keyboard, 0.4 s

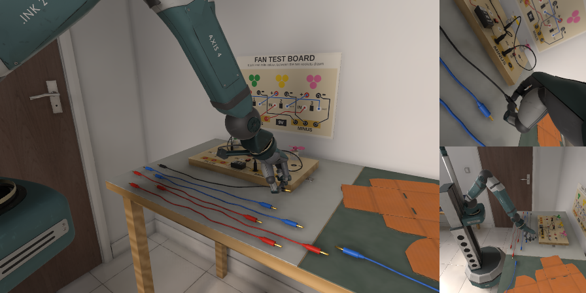R 149 327 615, 24 95 -17, 58 0 81, 0, tips 18 36 106, 19 57 108, 6 45 63. Base. Camera 364, -1 31 95, 100 3 0

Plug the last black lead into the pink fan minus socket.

> r20 i3 e4 j1
